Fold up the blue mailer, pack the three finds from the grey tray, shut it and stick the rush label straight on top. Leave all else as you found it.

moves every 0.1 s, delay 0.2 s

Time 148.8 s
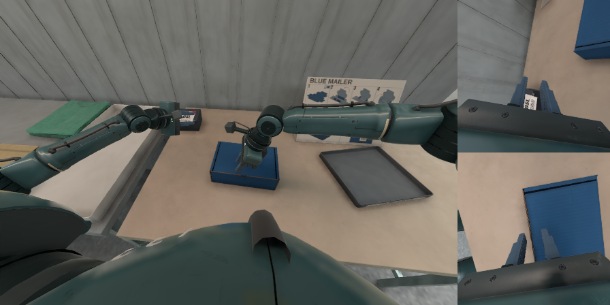C547 R508604334467594510510493599030e591534295 L461588382549549572493585448025e384565285 E511547

L468515532495478513500
L475511524496483510500
L486506512498490506500
L496503503
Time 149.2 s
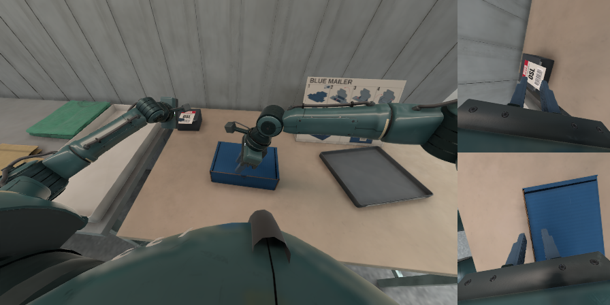C547 R508604334467594510510493599030e591534295 L446595398508561579496579439025e396571295 E511547

hold
hold
L500500500
hold
L499507502506500499500
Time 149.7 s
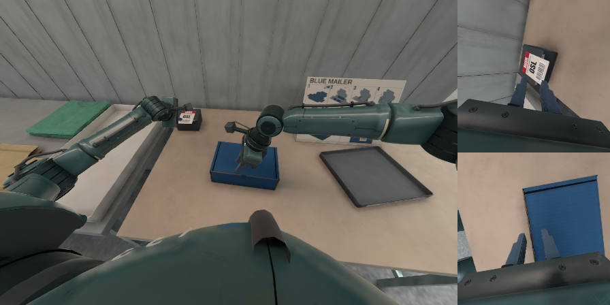C547 R508604334467594510510493599030e591534295 L444595398504562579497579438025e397571296 E511547

L498518504515499499500
L497525504522499499500
L498527503525499499500
L499526504524499499500e525548471
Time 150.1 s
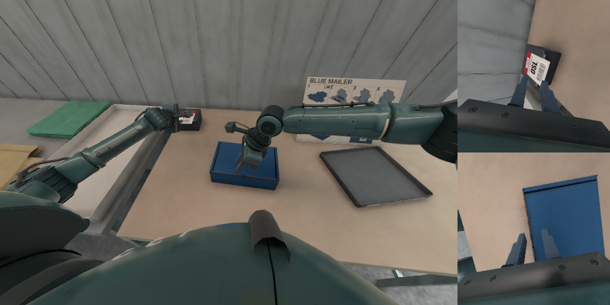C547 R508604334467594510510493599030e591534295 L444600400504549587498587451025e397575293 E511547

L499524507521499499500e539552472
L498522509516499500500e546544479
L499515514e538524494
L500507518502500501500
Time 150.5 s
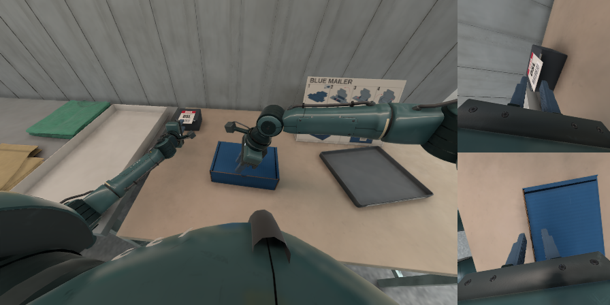C547 R508604334467594510510493599030e591533295 L443611402504518598500598482025e407593282 E511547

L500501520
L501501517500500500475
hold
L500499502
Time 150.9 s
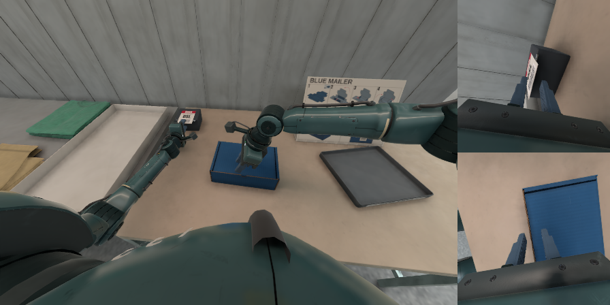C547 R508604334467594510510493599030e591534295 L443614410504514599500599486025e419599283 E511547

hold
hold
L500503500
hold
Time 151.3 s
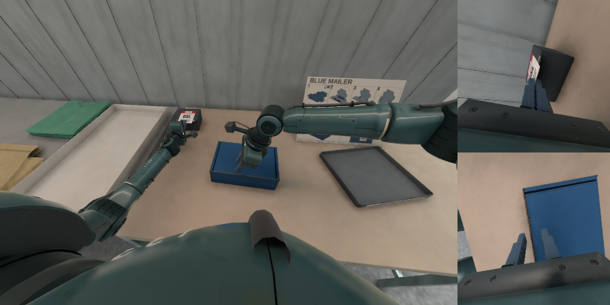C547 R508604334467594510510493599030e591534295 L443613412504513599500599487000e420598286 E511547

hold
hold
hold
L500498499
L499490498
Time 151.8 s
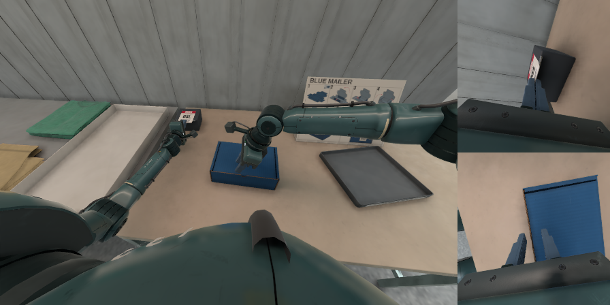C547 R508604334467594510510493599030e591534295 L443613412504513599500599487000e421599285 E511547

L499482496
L499479493
L499478488
L500477483
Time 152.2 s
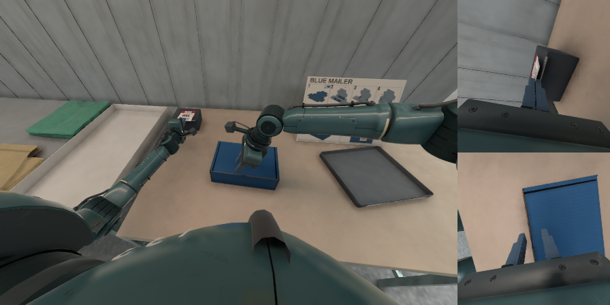C547 R508604334467594510510493599030e591534295 L443609410504514599500599486000e416596286 E511547

L500476480
R500499501500501500500 L501475479
R504493505499506499500 L511470479
R508487509497510498500 L522466479500502500500
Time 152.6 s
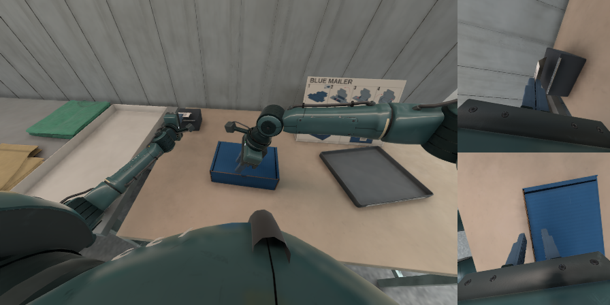C547 R508604334467594510510493599030e591534295 L443599403504514599500599486000e407593283 E511547

R510484511497512497500 L527463478
R510484510497513497500 L528463478501502500500
R510483511497513497500 L528462478501503500500
R510484511497513497500 L529462478
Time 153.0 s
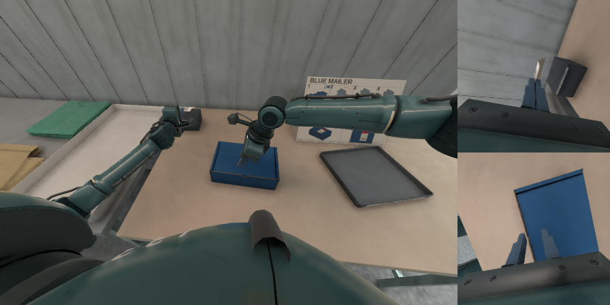C547 R511599337471595511523496597030e590531295 L451585394505515599499599485000e402590282 E511547

R509484511497513497500e496486500 L529463477500502500500
R510484510496513497500e497486499 L529463477500503500500
R510483510497513497500e495487500 L528463478
R510484511497513497500 L529464477500502500500
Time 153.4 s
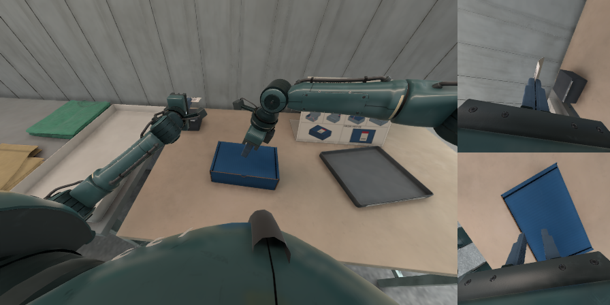C547 R515592342477597512542499591030e589525295 L464568384509514599499599486000e404588286 E511547

R511487512496514497500 L531471475500502500500
R511490512496515497500 L534484473500502500500
R511498512497515497500 L533506474
R511505511497514497500 L530525475500501500500
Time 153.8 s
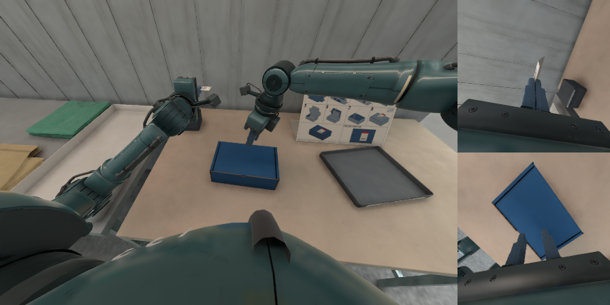C547 R520585347483598510559502580030e587521295 L477553373512514598498599486000e412587295 E511547

R510510511497513497500 L528535477
R510510510497513497500 L527538478
R510510510497512497500 L527539478
R509510510497512497500 L527539478e512516482
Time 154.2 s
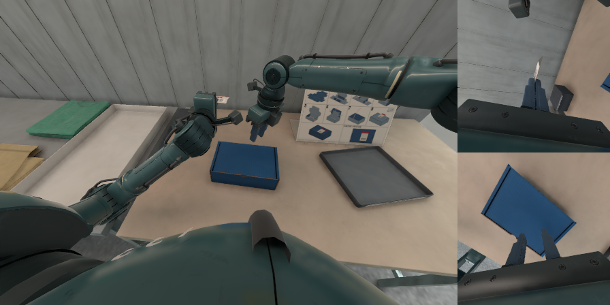C547 R525586352490599508575502566030e584521296 L490561362513514598498599486000e422594292 E511547

R509510509497512497500 L527539478
R509510509497512497500 L527538478500501500500
R509510510497513498500e490503503 L527538478
R509510510497512498500e490505503 L526537478
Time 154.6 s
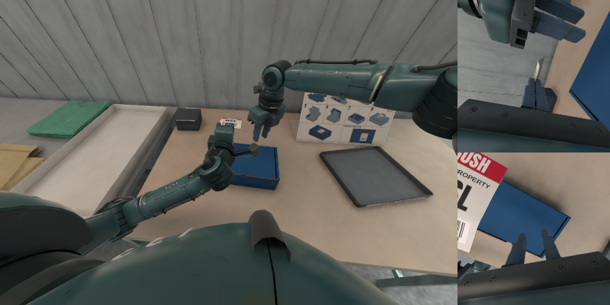C547 R529590356495600505587502550030e581524298 L502578352513514598498599486000e428602284 E511547

R508509509498511497500e491505502 L524534480
R507507506498509498500 L520528484
R504504504499505499500 L511516491
L503505497
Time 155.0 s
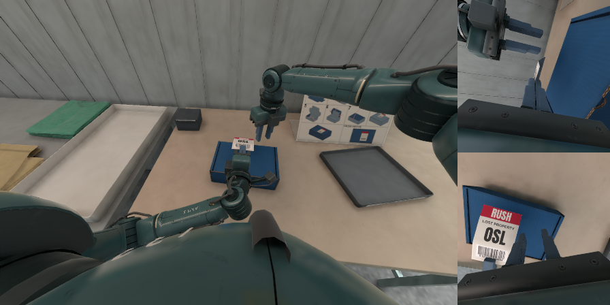C547 R533595360499600501594501533030e576526300 L513594343514514598498599486000e435607276 E511547

hold
L500500500
L500501500
L500507501
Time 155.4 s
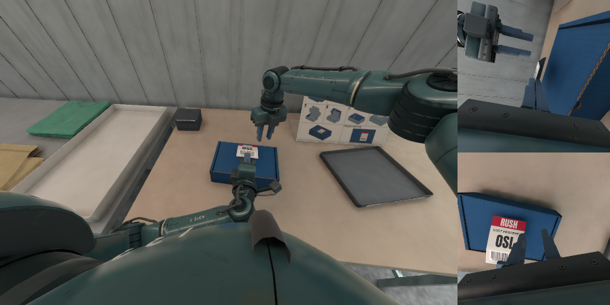C547 R534596361500600500596500529030e575527300 L516598341514514598498599486000e437608274 E511547

R499500500 L500514501
R495503500 L499514501
R489506500 L499512501499500500500
R485510500 L500508500498500500500
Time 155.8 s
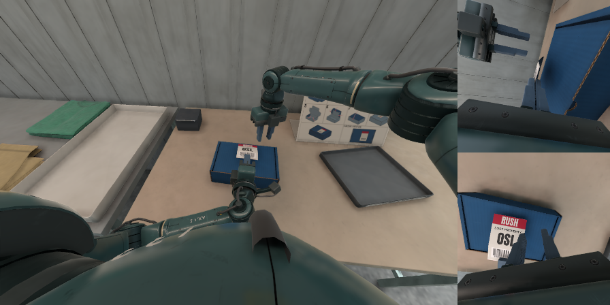C547 R534596361500600500596500529030e575527300 L516601341514514598498599486000e436608274 E511547

R483512500 L500505499497500500500
R482512500 L500504499
R482511500 L499504499498500501500
R482512500 L500504499497500501500
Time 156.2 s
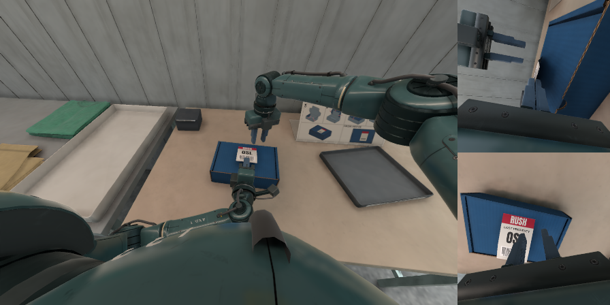C547 R528600361500600500596500529030e570530301 L516605341514517598498599483000e436608273 E511547

R483512500 L500504499497500500500
R488513500 L500505499496500500500
R494513500 L500507498494500501500
R499513500 L500507498493500501500
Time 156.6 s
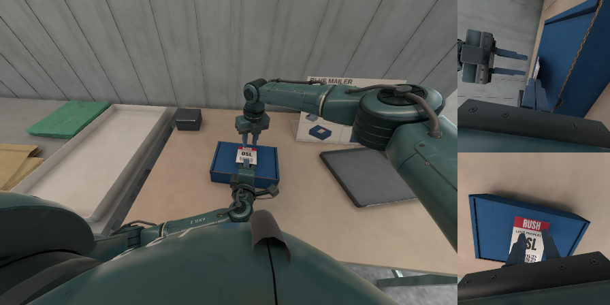C547 R520605361500600500596500529030e563534302 L516607340514520597497598480000e436609272 E511547

R500513500 L500506498493500501500
R500510500 L500504498
R500507499
R500506500
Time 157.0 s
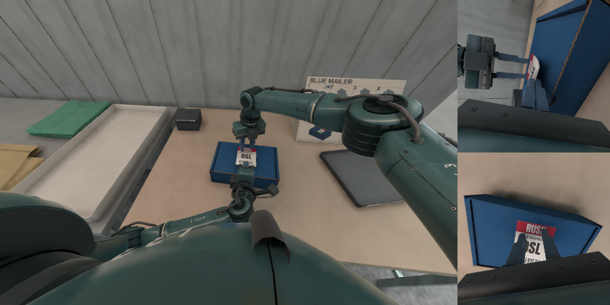C547 R519610361500600500596500529030e561538303 L516610340514530594496595470000e437609272 E511547

R500506500
R500506500
hold
hold
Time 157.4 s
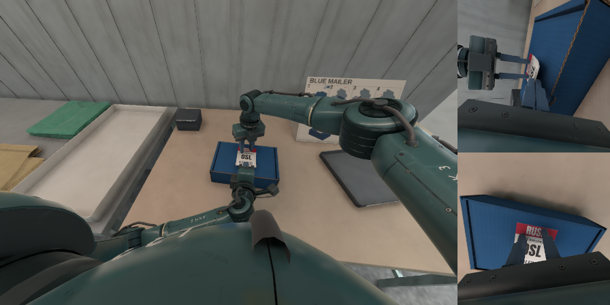C547 R519612361500600500596500529030e561539303 L516610340514530594496595470000e437609272 E511547

L500500500499501500510
L500500500499501500509
L500499500500500500500
hold
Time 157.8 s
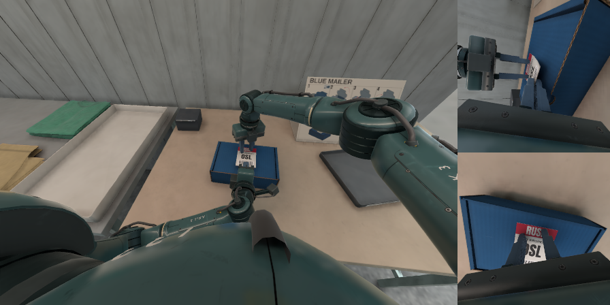C547 R519612361501600501596499529030e561539303 L516610340514531594496595469007e437609272 E511547

hold
hold
L500500497
L498498489
L495496484499500500500
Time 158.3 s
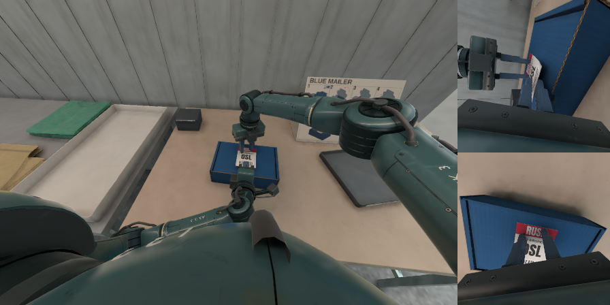C547 R519612361501600501596499529030e561539303 L516610340514531594496595469008e437609272 E511547

R500505500 L490494484498500501500e491500495
R500503500 L480491490495500501500e485498499
R500499500e500496500 L468488499491500501500e477495502
R500496499 L459485505488500502540e473492506
